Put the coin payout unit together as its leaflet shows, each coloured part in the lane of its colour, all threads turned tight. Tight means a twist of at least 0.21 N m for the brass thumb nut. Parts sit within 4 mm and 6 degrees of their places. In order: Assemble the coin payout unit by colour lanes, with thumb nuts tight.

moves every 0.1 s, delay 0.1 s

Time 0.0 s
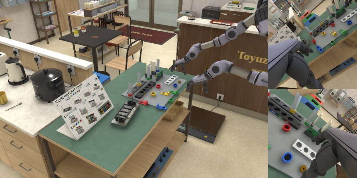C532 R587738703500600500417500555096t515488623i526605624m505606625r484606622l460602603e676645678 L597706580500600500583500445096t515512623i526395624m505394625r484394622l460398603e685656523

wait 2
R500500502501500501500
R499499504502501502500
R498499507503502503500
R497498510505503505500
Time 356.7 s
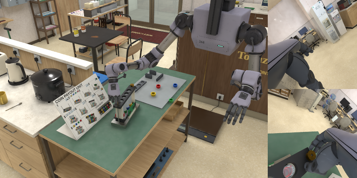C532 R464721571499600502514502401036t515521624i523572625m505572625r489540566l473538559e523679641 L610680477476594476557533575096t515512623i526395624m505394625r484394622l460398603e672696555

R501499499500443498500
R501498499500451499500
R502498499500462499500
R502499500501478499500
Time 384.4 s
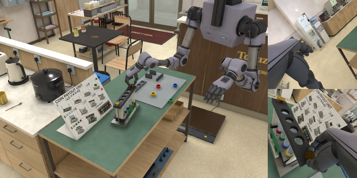C532 R488721628500600500401500485018t513531624i522565625m505561624r488541557l473538553e582692669 L599680519471594483573533559096t515512623i526395624m505394625r484394622l460398603e679696580

R498500498501528500500
R498499498501528500500
R498499498500528501500r500501499l500501499
R498500498500528501500
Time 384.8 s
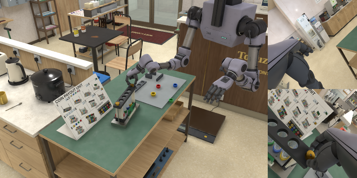C532 R489721628501600500403501525018t513530624i522565625m505561624r488542556l472539551e582690661 L600680519471594483573533559096t515512623i526395624m505394625r484394622l460398603e679696580

R498500498501528500500
R498499499501527500500
R498499499501528500500
R497499499501528500500
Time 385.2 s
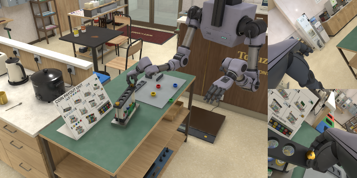C532 R489721628500600500420500560018t513530624i522565625m505561624r488543556l472540550e578686654 L600680519471594483573533559096t515512623i526395624m505394625r484394622l460398603e679696580

R497499499501528500500
R497499499501528500500t509533486
R497499500500528500500
R497499500500528500500
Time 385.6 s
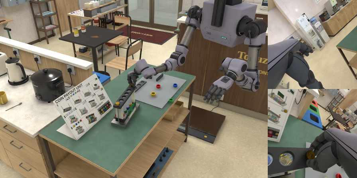C532 R489721628500600500449500586018t513531624i522565625m505561624r488543556l472540550e571680648 L600680519471594483573533559096t515512623i526395624m505394625r484394622l460398603e679696580

R497499500501528500500
R497499500501528500500
R497499501501527500500
R497499501500518500500
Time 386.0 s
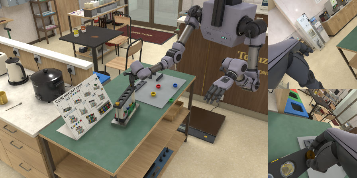C532 R489721627500600500486500599018t513531624i522565625m505561624r488543556l472540550e563672643 L600680519471594482573533559096t515512623i526395624m505394625r484394622l460398603e679696580

hold
Rt510533486m500488495
hold
R499500500
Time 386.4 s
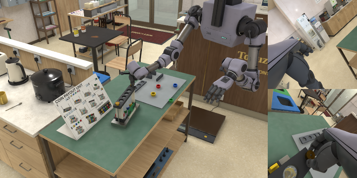C532 R489721627500600500501500600018t514531624i522565625m505561624r488543556l472540550e559668642 L600680519471594483573533559096t515512623i526395624m505394625r484394622l460398603e679696579

hold
hold
Rt507532486i498481494m500489495
Rt506528489i499484495m500491496
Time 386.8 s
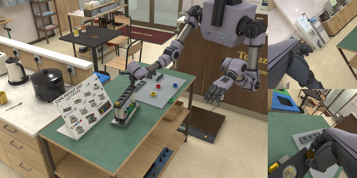C532 R489721627500600500501500600018t516531624i522566625m505561624r488543556l472540550e559668641 L599680519471594483573533559096t515512623i526395624m505394625r484394622l460398603e679696579

R497500501500501500500t502512496i499493498m500496498
R496500501501502500500t500499500i500500499m500499500
R496500501501492500500i500501500m500501500
R497500501501477500500t501500500
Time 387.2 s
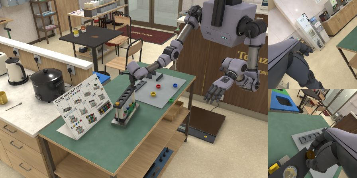C532 R489721627500600500502500600021t514529624i522567625m505562625r488543556l472540550e559667641 L600680519471594483573533559096t515512623i526395624m505394625r484394622l460398603e679696579

R498500500500461500500t501500499i500501500m500500499
R499500500500449499500t501500500i500502500m500500499
R500500500500444500500t501495500i501506500m500505500r500499502l500499502
R500500500500442500500t500493500i501506500m500508500r500499505l500499504
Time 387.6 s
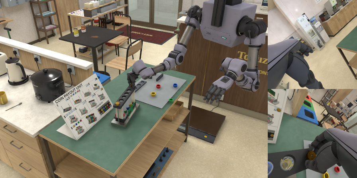C532 R488721627501600500447500585026t516526624i522569625m505565625r488543556l472540550e569678646 L599680519471594483573533559096t515512623i526395624m505394625r484394622l460398603e679696579

R501500501500442500500r500498507l500499505
R500500501500443500500t499498500i500501500m500503500r500498506l500499505
R500500501499442500500i500498500r500499505l500499504
R500500500499442500500i500498500l500499503
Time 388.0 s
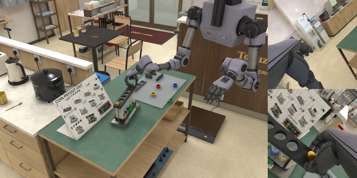C532 R488721627501600501402501520038t515521624i523574625m505572625r489540563l473538556e581689659 L599680519471594483573533559096t515512623i526395624m505394625r484394622l460398603e679696579

R500499500499442500500t500501500r500500502l500499502
R499499500499442500500
R499499500498442500500l500500501
R500500500498443499500
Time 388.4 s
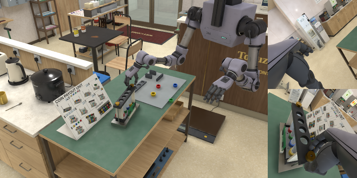C532 R488721628500600502413501451036t515521624i523572625m505572625r489540566l473537559e578692675 L599680519471594483573533559096t515512623i526395624m505394625r484394622l460398603e679696579

R500500500499442499500
R499499500499443499500
R499498500499450498500
R499499500499460498500
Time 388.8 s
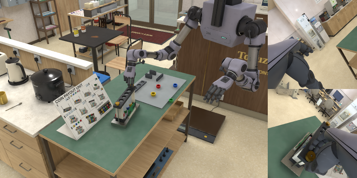C532 R488721627499600501484501401036t515521624i523572625m505572625r489540566l473538560e563686686 L599680519471594483573533559096t515512623i526395624m505394625r484394622l460398603e679696579

R500500500499474499500
hold
hold
hold
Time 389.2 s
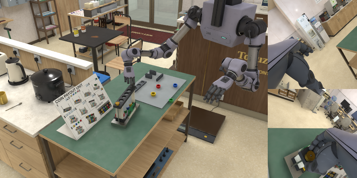C532 R488721627499600501514501401036t515521624i523572625m505572625r489540566l473538560e555680683 L599680519471594483573533559096t515512623i526395624m505394625r484394622l460398603e679696580

R501499500t500501500
R501499501t500504500i500496500m500497500
Rt500505500m500496500
Ri500496500
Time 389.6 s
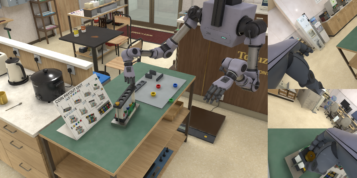C532 R488721628500600501514501401031t515524624i523570625m505571625r489540566l473538560e555680683 L599680519471594483573533559096t515512623i526395624m505394625r484394622l460398603e679696579

Rt500504500i500496500m500496500
Rt500504500i500496500m500496500
R500500500500501500500t500504500i500496500
Rt500499500i500501500m500496501
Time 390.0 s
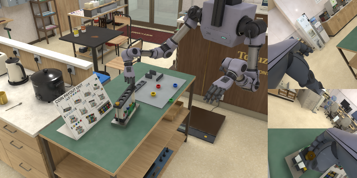C532 R488721628500600501514501401023t515528625i522566625m505566625r489540566l473538560e555680683 L599680519471594483573533559096t515512623i526395624m505394625r484394622l460398603e679696579

R500500500500503500500i500501500m500496501
R500500500500505500500t501507498i500496499m500498499
R500500500500510500500t502520494i499489497m500493496r500501498l500500498
R500500500500515500500t502521494i499489497m500492496r500500497
